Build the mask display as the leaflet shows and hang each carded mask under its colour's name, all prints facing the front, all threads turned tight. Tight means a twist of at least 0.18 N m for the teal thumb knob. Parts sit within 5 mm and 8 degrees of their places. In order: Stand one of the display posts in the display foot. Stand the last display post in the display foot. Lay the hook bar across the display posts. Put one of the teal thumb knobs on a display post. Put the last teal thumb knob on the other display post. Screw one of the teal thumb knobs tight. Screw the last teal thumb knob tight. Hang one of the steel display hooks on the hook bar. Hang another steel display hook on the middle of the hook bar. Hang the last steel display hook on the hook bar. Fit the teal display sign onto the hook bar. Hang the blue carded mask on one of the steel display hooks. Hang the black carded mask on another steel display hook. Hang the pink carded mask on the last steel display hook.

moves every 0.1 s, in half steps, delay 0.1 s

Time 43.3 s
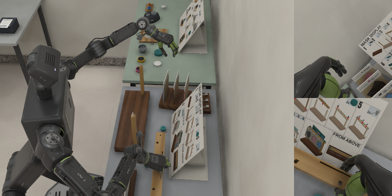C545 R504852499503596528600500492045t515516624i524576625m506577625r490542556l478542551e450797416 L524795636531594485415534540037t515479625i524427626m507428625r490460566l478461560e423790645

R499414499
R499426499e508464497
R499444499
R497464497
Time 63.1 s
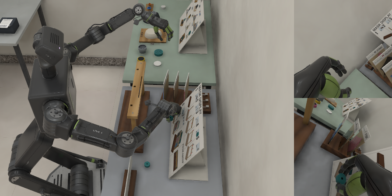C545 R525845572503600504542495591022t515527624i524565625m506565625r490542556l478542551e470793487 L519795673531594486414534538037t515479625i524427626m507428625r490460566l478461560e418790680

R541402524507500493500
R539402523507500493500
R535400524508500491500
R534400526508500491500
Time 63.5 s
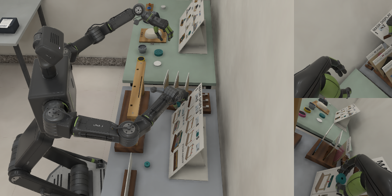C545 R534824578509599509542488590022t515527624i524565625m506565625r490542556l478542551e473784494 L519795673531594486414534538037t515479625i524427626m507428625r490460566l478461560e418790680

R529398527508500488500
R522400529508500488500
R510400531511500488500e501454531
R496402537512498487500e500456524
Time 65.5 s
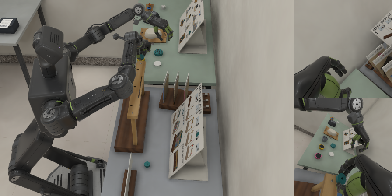C545 R484792630501600501539499592022t515528624i524564625m506565625r490543556l478542551e465754531 L519795673532594486414535538037t515479625i524427626m507428625r490460566l478461560e418790680

R498522496
hold
Rt500513497m500493498
hold
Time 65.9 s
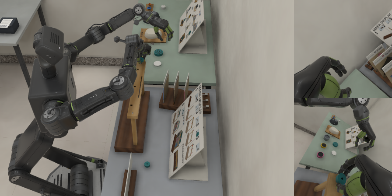C545 R484796630500600502540498592022t515528624i524564625m506565625r490543556l478542551e466756530 L520795673531594486414534538037t515479625i524427626m507428625r490460566l478461560e418790680

Ri499494499
R497502497499500499500t501514496m500492497
R497506497497500500500
R496508499
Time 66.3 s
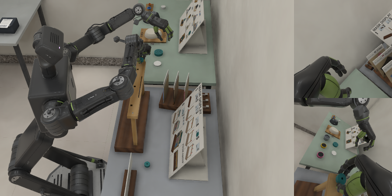C545 R484796630501600501540499592021t515528624i524564625m506565625r490543556l478542551e466756531 L519795673531594486414534538037t515479625i524427626m507428625r490460566l478461560e418790680

R497510497
Ri499493498
R498500496500506500500
R497498497500538500500
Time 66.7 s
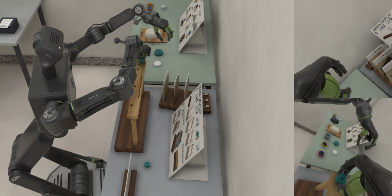C545 R484798630500600500541500591021t515528624i524563625m506565625r490543556l478542551e466757531 L519795673531594486414534538037t515479625i524427626m507428625r490460566l478461560e418790680

R496498499500572500500e480474528
R497500500499592499500
R499500499499598499500
R499498499501574499500
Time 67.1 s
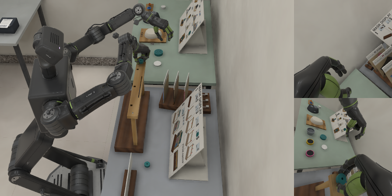C545 R484798630500600500582500558021t514528624i524563625m506565625r490543556l478542551e460751539 L519795673531594486414534538037t515479625i524427626m507428625r490460566l478461560e418790680

R500498497501532499500
R500498494
hold
Rt503515496
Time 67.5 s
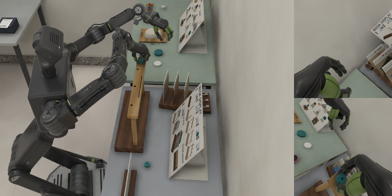C545 R484799630501600501593499537021t514528624i524563625m506565625r490543556l478542551e458750542 L520795673531594486414534538037t515479625i524427626m507428625r490460566l478461560e418790680

hold
hold
R496500499
hold
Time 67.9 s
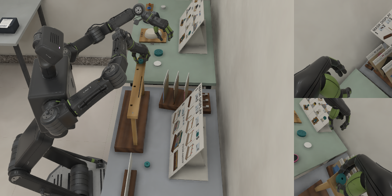C545 R484799630501600500593499537021t515528624i524563625m506565625r490543556l478542551e458750542 L519795673532594486414535538037t515479625i524427626m507428625r490460566l478461560e418790680

hold
Rt502513496i499495498
Rt501506499i499498499m500497499
Rt500499500i500501500m500501500
Rt500497500i500503500m500503500
Rt500496500i500504500m500504500
Rt500492500i500511500m500509500r500499502l500499501
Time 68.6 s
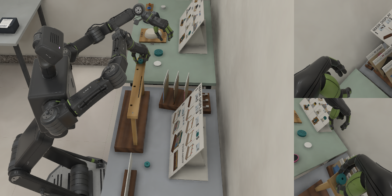C545 R483799630500600500593499537027t514525624i524566625m506568625r490543556l478542551e458750542 L519795673531594486414534538037t515479625i524427626m507428625r490460566l478461560e418790680

Rt500494500i500509500m500507500r500500504l501498505
Ri500505500m500504500r500499505l501497505
R498496496t501499500r500499503l500499504
R498484496r500497504l500500503
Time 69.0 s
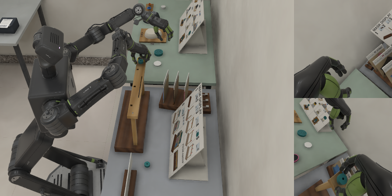C545 R483799630501600500593499537040t514519624i524574625m506574625r490542561l478540556e458750542 L519795673531594486414534538037t515479625i524427626m507428625r490460566l478461560e418790680

R498466496t501498500i500502500m500502500l500500503
R502458483501500499500t500498500i500503500m500503500r500499503
R507462463503500497500t500498500r500500502
R515468437504502496500l501500501
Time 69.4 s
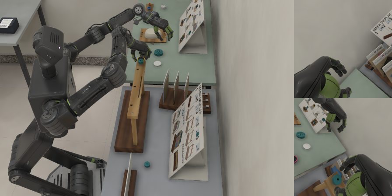C545 R484792627502600501593498537045t515517624i524577625m506577625r490540565l478540559e459747538 L519795673532594486414535538037t515479625i524427626m507428625r490460566l478461560e418790680

R521474416504502493500r500500501e527476418
R525476403505500491500e527476403
R524478400507500490500e523484399
R524480397508500491500e519492395
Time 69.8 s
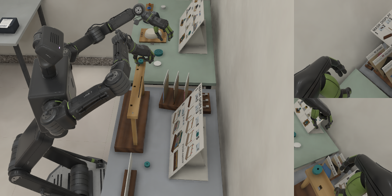C545 R490786607509599506593490536045t515517624i524577625m506577625r490540566l479540559e464742517 L520795673532594486414535538037t515479625i524427626m507428625r490460566l478461560e418790680

R522484397507500493500e512498396
R523486396505500491500e504500395
R523490396507500490500e497506394
R520494396507502490500
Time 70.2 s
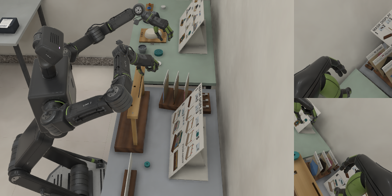C545 R496784585516598511591481536045t515517624i524577625m506577625r490540566l479540559e465742493 L519795673532594486414535538037t515479625i524427626m507428625r490460566l478461560e418790680

R519498395507502490500
R517502393507500490500
R514508393507500490500e470530394
R512516396507502493500e462532400
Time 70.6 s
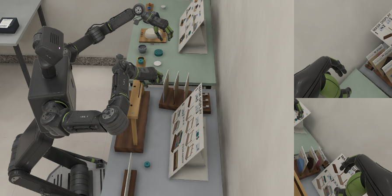C545 R500785562524596517590472534045t515517624i524577625m506577625r490540566l479540559e460748468 L519795673531594486414534538037t515479625i524427626m507428625r490460566l478461560e418790680

R512522396505502494500e455540401
R509530399505502494500e450548407
R505534401505502494500e441550410
R502544404e438550420
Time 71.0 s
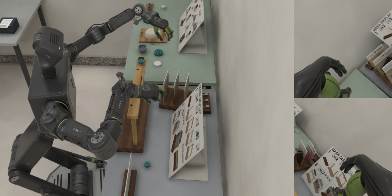C545 R502792538529593521589466531045t515517624i524577625m506577625r490540566l479540559e449757447 L519795673531594486414534538037t515479625i524427626m507428625r490460566l478461560e418790680

R498550408501502499500e435552429
R495558414e436548443
R493564420499502501500e436540452
R490572425499502504500
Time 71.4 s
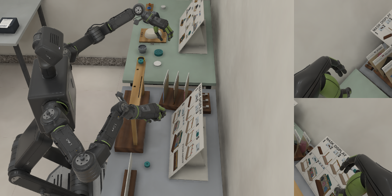C545 R501806520529593520589466529045t515517624i524577625m506577625r490540566l479540559e434768434 L519795673532594486414534538037t515479625i524427626m507428625r490460566l478461560e418790680

R488578434497502506500
R485584443495504509500
R483588451492504512500
R482590461491504513500
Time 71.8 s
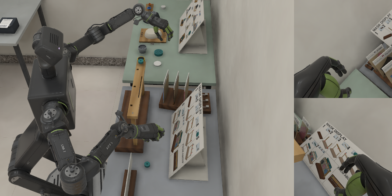C545 R498825508522596516592474529045t515517624i524577625m506577625r490540566l479540559e424774429 L519795673531594486414534538037t515479625i524427626m507428625r490460566l478461560e418790680

R480594471489504515500
R480596484489504515500
R479598497489504517500e536510514
R479594508488504519500
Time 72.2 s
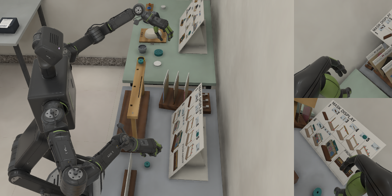C545 R493847505510599508595488527045t515517624i524577625m506577625r490540566l479540559e427778430 L519795673532594486414534538037t515479625i524427626m507428625r490460566l478461560e418790680

R482586519488504516500
R484570523491504513500
R487548520493502510500
R491524513495502506500
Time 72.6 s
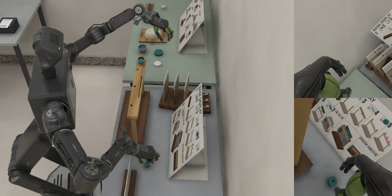C545 R490860509502600501597498526045t515517624i524577625m506577625r490540566l479540559e438782436 L520795673531594486414534538037t515479625i524427626m507428625r490460566l478461560e418790680

R496508504
hold
hold
hold
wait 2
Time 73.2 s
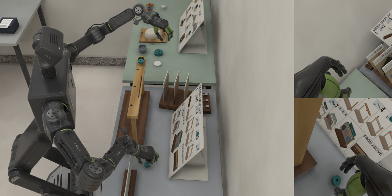C545 R490861510501600500597499525045t515517624i524577625m506577625r490540566l479540559e439783437 L519795673531594486414534538037t515479625i524427626m507428625r490460566l478461560e418790680

R500498500
hold
R500498500
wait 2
R499512499
R499524499500498500500
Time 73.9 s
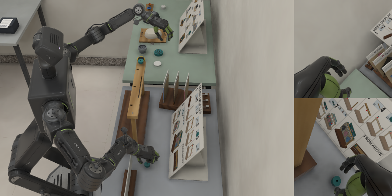C545 R490862510501600500597499525045t515517624i524577625m506577625r490540566l479540559e440783438 L519795673532594486414534538037t515479625i524427626m507428625r490460566l478461560e418790680

R499530499
R499526499t500505500i500495500m500495500
R497516500
Rt500505500i500495500m500495500
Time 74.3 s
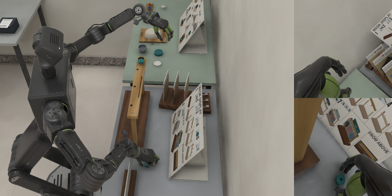C545 R490868510500600500597500526038t515520624i524573625m506574625r490540566l479540559e441786439 L520795673531594486414534538037t515479625i524427626m507428625r490460566l478461560e418790680

Rt500503500i499499500
Rt500501500i500499500
Rt500503499i500498500m500498499
Rt500504500i500496500m500495500
Ri500496500
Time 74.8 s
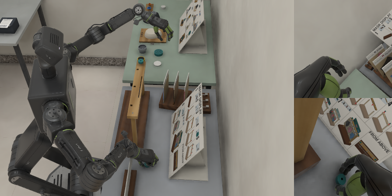C545 R490868510501600500597499526030t515524624i524570625m506570625r490540566l479540559e441786439 L519795673531594486414534538037t515479625i524427626m507428625r490460566l478461560e418790680

Rt500503500i500496500m500496500
Rt500504500i500496500m500495500
Rt500501500i500496500m500499500
Rt500499500i500496500
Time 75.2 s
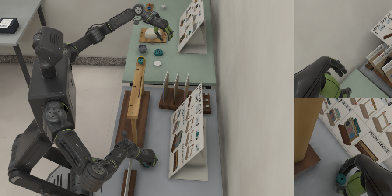C545 R490868510501600500597499526024t515526624i524565625m506566626r490540566l479540559e441786439 L519795673531594486414534538037t515479625i524427626m507428625r490460566l478461560e418790680

Rt500503499i500499500m500498499
Rt500510498i499498499m500495498r500501499l500500498
Rr500500497
R499492499t500508499m500496499l500500497
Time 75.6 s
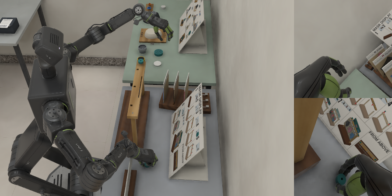C545 R490868510500600500597500526023t515527624i523565625m506566625r490540564l479540558e441786439 L519795673531594486414534538037t515479625i524427626m507428625r490460566l478461560e418790680

R499478499t500508498i500497499r500500497e500484497
R499466499t501509498i500496499m500495498r500500497l501500498
R499462499m500494498r500500497l501501498
R499472499t500510498i499495499m500493498r500500497l500501498
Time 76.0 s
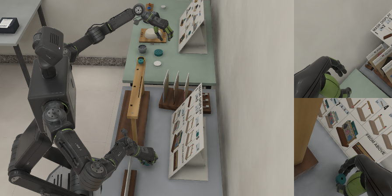C545 R490862510501600500597499526022t516528624i524565625m506566625r491540561l479540555e440783437 L519795673531594486414534538037t515479625i524427626m507428625r490460566l478461560e418790680

R499486499r500500497l500500498
Rr500501497l500500498
hold
hold
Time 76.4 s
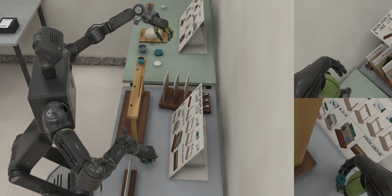C545 R490861510501600500597499526022t516527624i524564625m506565625r491541557l479540553e439782437 L519795673531594486414534538037t515479625i524427626m507428625r490460566l478461560e418790680

R500484503501486496500t500511497r499501499l500501499 L490500485500488497500t500503500i500497500m500497500
R503470506501474493500 L485502469501478493500
R503464506503468491500 L480502463500470492500
R502462507501466490500r500502499l500501499 L481502458497466492500
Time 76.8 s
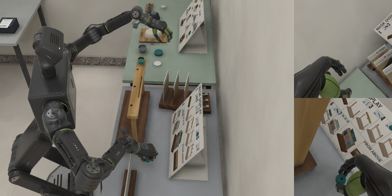C545 R491855511506600502590494544022t516527624i524564625m506565626r490541556l478541552e436780435 L517796667538592492410538521042t515482625i524424626m507425625r490460566l478461560e410792683

R505462507501466490500 L486502460494466495500
R506462508501466490500 L490502464494466497500
R507458507500466489500 L493500466494466497500
R507454510498466490500e494470497 L493498469493464499500e504504498
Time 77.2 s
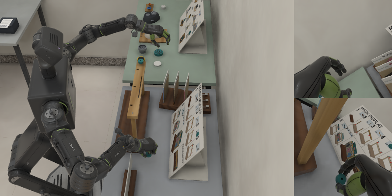C545 R493847513513599503577488563022t516527624i524564625m506565626r490543556l478542551e433776433 L515796661541591498409541500042t515482625i524424626m507425625r490460566l478461560e406793684

R506454511498466490500 L493494472492464500500e519508491
R506452511498466490500e497476500 L492492473492466500500
R506450511495464490500e499486501 L492492473490466502500
R508448512495464490500e500484500 L493494475489464503500
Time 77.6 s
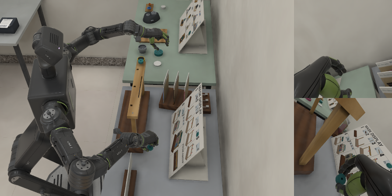C545 R495837515519598505557485581022t516527624i524564625m506565626r490543556l478542551e432771433 L513796655541591502412540473042t515482625i524424626m507425625r490460566l478461560e412795682

R506444514495464490500e504478504 L493490475492464503500
R506444514494466492500 L492490476492466503500
R505444515494466495500 L491492478490466505500
R503442517494464495500 L489492479489466506500
